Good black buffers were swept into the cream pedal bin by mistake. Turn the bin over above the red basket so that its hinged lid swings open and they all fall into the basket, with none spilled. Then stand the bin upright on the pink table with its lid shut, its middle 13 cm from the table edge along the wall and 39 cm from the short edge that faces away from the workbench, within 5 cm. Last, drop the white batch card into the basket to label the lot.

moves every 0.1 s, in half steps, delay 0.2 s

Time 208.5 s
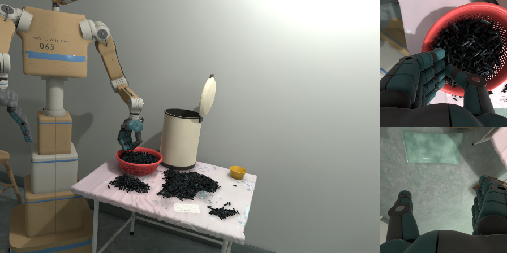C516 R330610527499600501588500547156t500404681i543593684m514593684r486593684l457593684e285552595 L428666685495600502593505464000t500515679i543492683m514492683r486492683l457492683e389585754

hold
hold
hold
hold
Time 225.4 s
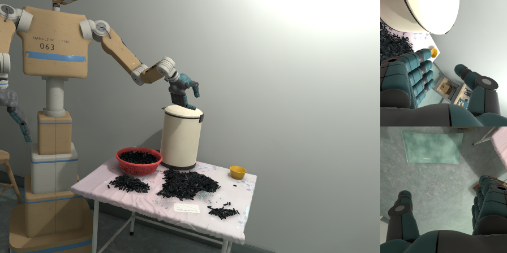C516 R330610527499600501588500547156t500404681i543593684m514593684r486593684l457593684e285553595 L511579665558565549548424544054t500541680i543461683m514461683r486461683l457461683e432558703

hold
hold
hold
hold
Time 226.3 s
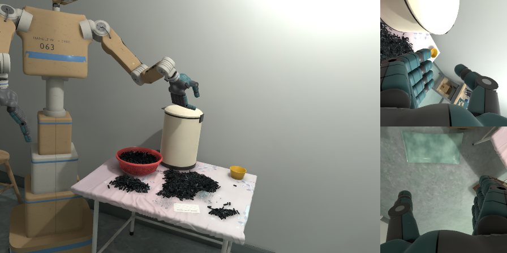C516 R330610527499600501588500547156t500404681i543593684m514593684r486593684l457593684e285553595 L511579665558565549548424544054t500541680i543461683m514461683r486461683l457461683e432558702

hold
hold
hold
hold
hold
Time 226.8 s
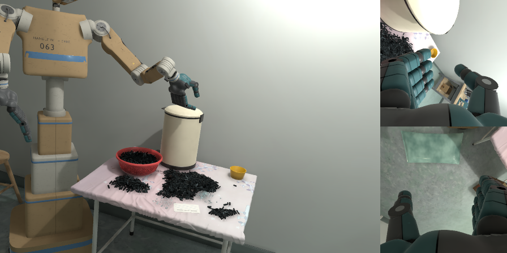C516 R330610527499600501588500547156t500404681i543593684m514593684r486593684l457593684e285553595 L511579665558565549548424544054t500541680i543461683m514461683r486461683l457461683e432558702

hold
hold
hold
hold
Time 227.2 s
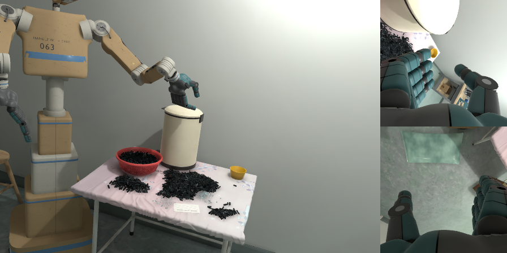C516 R330610527499600501588500547156t500404681i543593684m514593684r486593684l457593684e285553595 L511579665558565549548424544054t500541680i543461683m514461683r486461683l457461683e432558702

hold
hold
hold
hold
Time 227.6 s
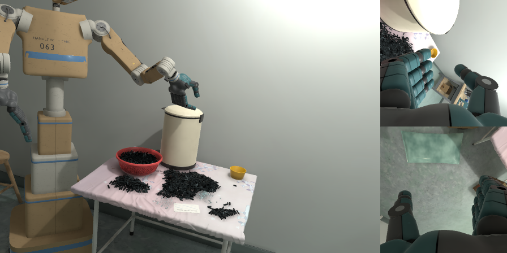C516 R330610527499600501588500547156t500404681i543593684m514593684r486593684l457593684e285553595 L511579665558565549548424544054t500541680i543461683m514461683r486461683l457461683e432558702

hold
hold
hold
hold
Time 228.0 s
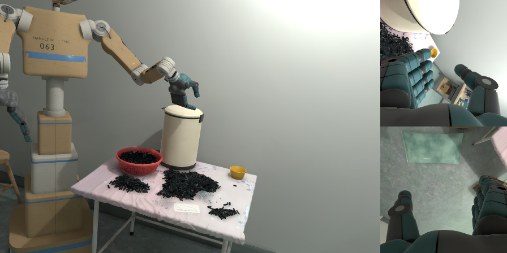C516 R330610527499600501588500547156t500404681i543593684m514593684r486593684l457593684e285553595 L511579665558565549548424544054t500541680i543461683m514461683r486461683l457461683e432558702

hold
hold
hold
hold
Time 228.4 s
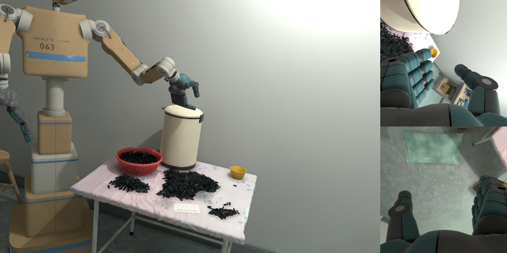C516 R330610527499600501588500547156t500404681i543593684m514593684r486593684l457593684e285553595 L511579665558565549548424544054t500541680i543461683m514461683r486461683l457461683e432558702

hold
hold
hold
hold
